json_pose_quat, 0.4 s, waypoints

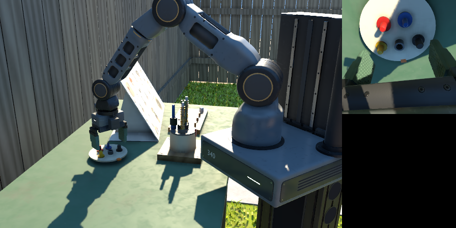R 358 -380 64, 1 0 -100, -99 -14 0, 94. Base. Camera 759 677 561, -49 -80 -34, -85 52 0
{"arm": {"position": [0.358, -0.380, 0.064], "rotation": [0.000, -0.755, 0.656, -0.003], "gripper": 0.094}, "base": [0.000, 0.000, 0.000]}

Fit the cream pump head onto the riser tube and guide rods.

{"arm": {"position": [0.358, -0.382, 0.033], "rotation": [0.001, -0.756, 0.654, -0.006]}, "base": [0.000, 0.000, -0.001]}
